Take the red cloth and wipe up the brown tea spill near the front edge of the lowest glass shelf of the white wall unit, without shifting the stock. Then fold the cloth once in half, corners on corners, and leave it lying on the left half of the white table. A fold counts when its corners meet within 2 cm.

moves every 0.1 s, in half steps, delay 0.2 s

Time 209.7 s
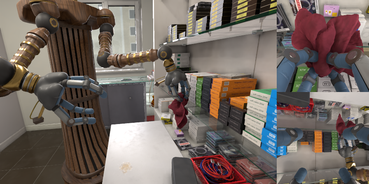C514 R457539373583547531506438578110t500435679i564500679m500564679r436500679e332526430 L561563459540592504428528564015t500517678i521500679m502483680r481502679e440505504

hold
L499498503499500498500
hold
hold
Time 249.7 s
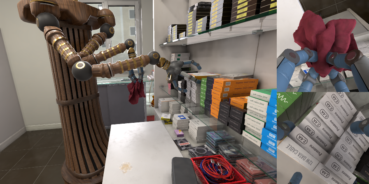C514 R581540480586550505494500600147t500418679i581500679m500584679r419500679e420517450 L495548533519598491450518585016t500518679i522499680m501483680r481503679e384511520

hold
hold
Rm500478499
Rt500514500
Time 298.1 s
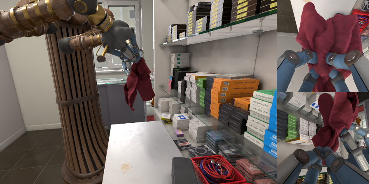C514 R493501413549561562472444578003t500491681i509502683m502514684r489498684e358474396 L492522436515575435556548568013t500516679i519498679m499483681r482503679e381480503

hold
hold
hold
L498500505500500500500
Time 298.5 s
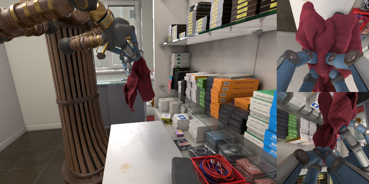C514 R493500413549562561472444578003t500491681i509502683m502514684r489498684e358472396 L493522435516574435556548568013t500516679i519498679m499483681r482503679e380480504

R499496503
hold
hold
hold
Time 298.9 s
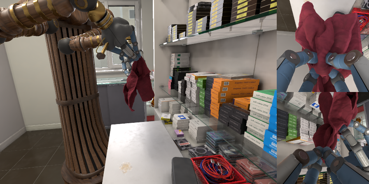C514 R493500413549562561472444578003t500491681i509502683m502514684r489498684e358472396 L492522435516574434556548567013t500516679i519498679m499483681r482503679e380480504

hold
hold
hold
hold
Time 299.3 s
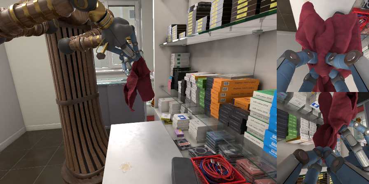C514 R493500413549562561472444578003t500491681i509502683m502514684r489498684e358472396 L492522435516574434556548567013t500516679i519498679m499483681r482503679e380480504

hold
hold
hold
hold
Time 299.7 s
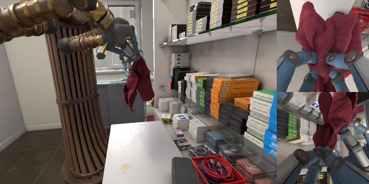C514 R493500413549562561472444578003t500491681i509502683m502514684r489498684e358472396 L492522435516574434556548567013t500516679i519498679m499483681r482503679e380480504

Lt500492495i487502493m501517490r514497492
Lt500506499i501502498m501501496r499497497
Lt500522501i525502501m501474500r474497501
Lt500542501i536502500m502465499r468496499
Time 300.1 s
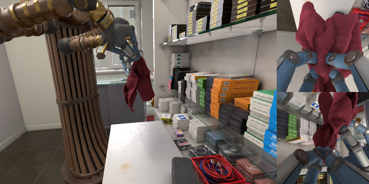C514 R493500413549562561472444578003t500491681i509502683m502514684r489498684e358472396 L492522435516574434556548567014t500517679i519498679m499483680r482504679e380480504

Li537501500m502459499r460497500
Li522501500m501474499r475499500
Lm500488499r487500500
Lm500497500r497500500
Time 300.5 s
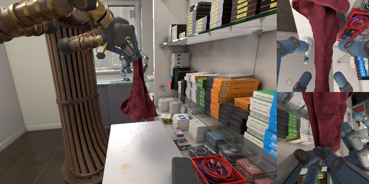C514 R493500413549562561472444578003t500491681i509502683m501514684r489498684e358472396 L492522436516574435556548568090t500557679i555500679m500447679r447500679e380480504

hold
hold
hold
Le509530507
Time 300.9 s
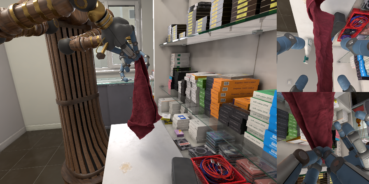C514 R493500413549562562472444578003t500491681i509502683m501514684r489498684e358472396 L492522435516574435556548568100t500559679i560500679m500440679r440500679e380480504

Le516556515
Le519564519
L501500502e522562520
Le524560519
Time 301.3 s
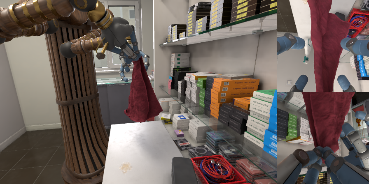C514 R493500413549562562472444578003t500491681i509502683m501514684r489498684e358472396 L492522435516574435556548568100t500559679i560500679m500440679r440500679e381486506

Le526558520
L499498504e529556522
Le529552522
Le531550521
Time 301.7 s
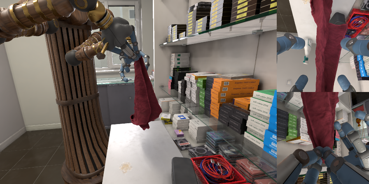C514 R493500413549562562472444578003t500491681i509502683m501514684r489498684e358473396 L492522435516574435556547568100t500560679i560500679m500440679r440500679e385500511

Le533550520
Le535548521
Le535544521
Le535540521
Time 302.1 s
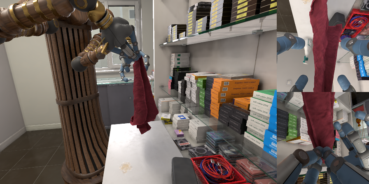C514 R493500413549562561472444578003t500491681i509502683m501514684r489498684e358472396 L492522435516574435556547568100t500560679i560500679m500440679r440500679e391511516

Le538540523
Le540538522
Le540536522
Le539532520
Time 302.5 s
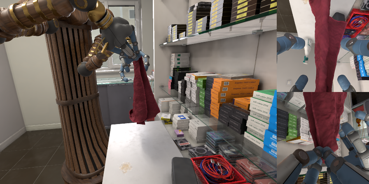C514 R493500413549562562472444578003t500491681i509502683m501514684r489498684e358472396 L492522435516574435556547568100t500560679i560500679m500440679r440500679e399521521

Le539530520
Le539528520
L501498504e539526520
Le538524518
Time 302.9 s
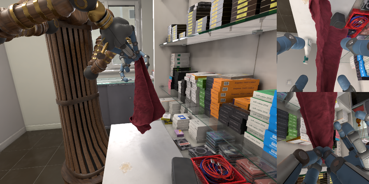C514 R493500413549562562472444578003t500491681i509502683m501514684r489498684e358472396 L492522435516574435556547568100t500560679i560500679m500440679r440500679e407528527

Le538522518
Le538520518
Le536516517
Le535516515
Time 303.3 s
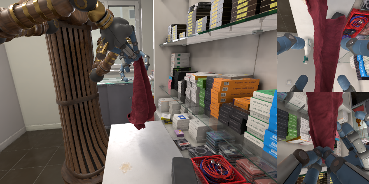C514 R493500413549562562472444578003t500491681i509502683m501514684r489498684e358473396 L492522435516574435556548568100t500560679i560500679m500440679r440500679e415534531

Le535514515
Le535512515
Le533510516
Le533510514
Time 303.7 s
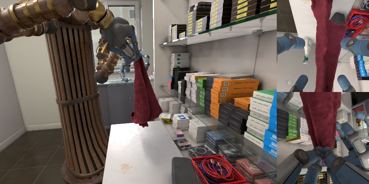C514 R493500413549562562472444578003t500491681i509502683m501514684r489498684e358473396 L492522435516574435556548568100t500560679i560500679m500440679r440500679e423538535

Le532510512
Le527508510
L499498504500500500500
L500500511e512504509
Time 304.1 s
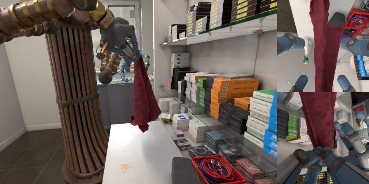C514 R493500413549562562472444578003t500491681i509502683m501514684r489498684e358473396 L492522435516574435556548568100t500560679i560500679m500440679r440500679e430540539

L497502520
R499498504500502500500 L498504535
R499498504500506500500 L493506547
R498500505500512500500 L492508556
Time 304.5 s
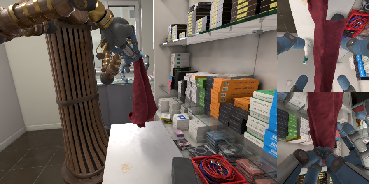C514 R493500413549562561472444578003t500491681i509502683m501514684r489498684e358472396 L492523438516574435556547568100t500560679i560500679m500440679r440500679e432542542

R496502506500518500500 L492510562
R496502508498526501500 L489518557497498499500
R496504508498532501500e454502502 L481528549497494499500
R496506508499536498500 L470538536496490499500
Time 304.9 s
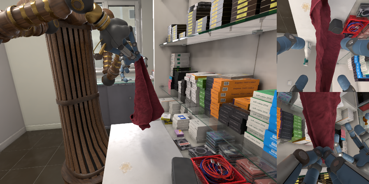C514 R493501413556562556481444581003t500491681i509502683m501514684r488498684e354474396 L491525450516574435556548568100t500560679i560500679m500440679r440500679e433547551

R496506508499536498500e454494502 L462550524495488498500
R496506508500536500500 L457558515494486496500
R496504508500536500500 L456560514492484494500
R497506510500536500500 L455562512490484495500
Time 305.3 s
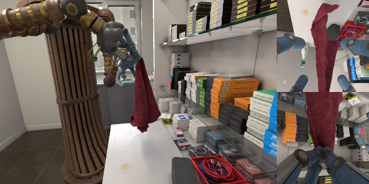C514 R493502414568562539503445583003t500491681i508502683m501514684r488498684e343473396 L484535456523571434551549571100t500560679i560500679m500440679r440500679e431553569

R497506510500536500500e476472498 L453564510492484496500
R500506511500536500500e484474497 L453564510492484496500
R499506509500536500500e493488498 L453562510492484494500
R497506510500536500500 L453562510492484494500
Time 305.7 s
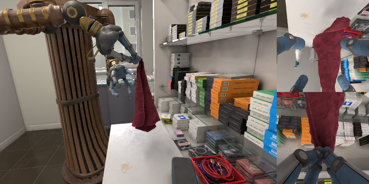C514 R492504414576562519526445579003t500491681i508502683m501514684r488498684e336468396 L474549458534566433544552574100t500560679i560500679m500440679r440500679e433557590

R497506510500536500500 L452562509490484497500
R499504509500536500500 L453562510490484497500
R501504508500538500500 L453562510492484494500
R501504508500536500500 L457558509494484496500
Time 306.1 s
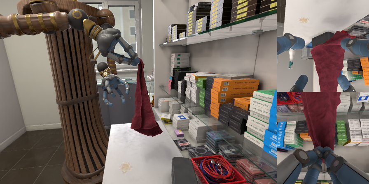C514 R492506415578562498546444569003t500491681i508502683m501514684r488498684e335470397 L464563460545560434536556575100t500560679i560500679m500440679r440500679e435557603

R501504508500530500500 L460552508495486498500
R501504508498524501500 L470538506495490498500
R499502504498516501500 L481524507495494498500
R499500504500508500500 L489512506
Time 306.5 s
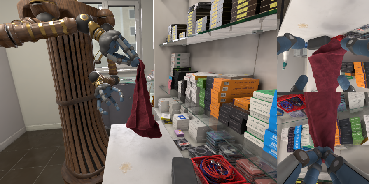C514 R492507415576562480561444556003t500491681i508502683m502514684r488498684e341480399 L455575461554556437529558576100t500560679i560500679m500440679r440500679e435557606

R499498504500504500500
hold
L501498502
hold
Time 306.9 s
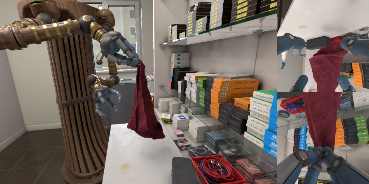C514 R492507416575562475564444552003t500491681i508502683m502514684r488498684e343483399 L454577462555554437528559575100t500560679i560500679m500440679r440500679e435557607

hold
hold
hold
hold
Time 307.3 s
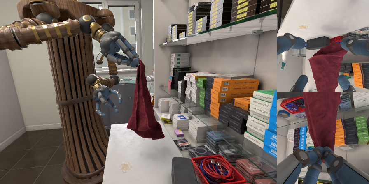C514 R492507416574562475564444553003t500491681i508502683m502514684r488498684e344483399 L454577461555554437528559575100t500560679i560500679m500440679r440500679e435557607

hold
hold
hold
hold
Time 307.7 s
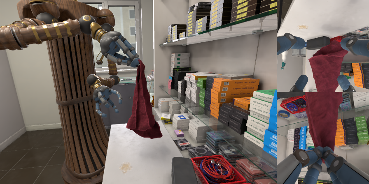C514 R492507416574562475564444553003t500491681i508502683m502514684r488498684e344483399 L454577461555554437528559575100t500560679i560500679m500440679r440500679e435557607

hold
hold
hold
hold
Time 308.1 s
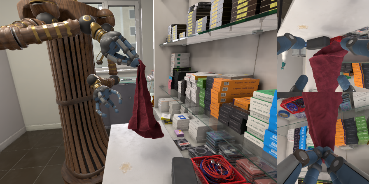C514 R492507416574562475564444553003t500491681i508502683m502514684r488498684e344483399 L454577461555554437528559575100t500560679i560500679m500440679r440500679e435557607

hold
hold
hold
hold
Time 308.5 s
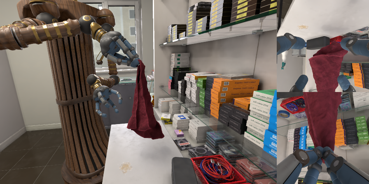C514 R492507416574562475564444553003t500491681i508502683m502514684r488498684e344483399 L454577461555554437528559575100t500560679i560500679m500440679r440500679e435557607

hold
hold
hold
hold
